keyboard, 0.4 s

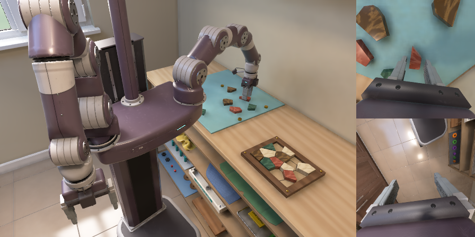R -234 577 368, 0 100 0, 92 0 39, 94. L 376 749 1194, 0 100 0, 62 0 78, 46. Base. Camera 1645, -1 60 80, 100 2 0

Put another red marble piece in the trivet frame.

L> f5
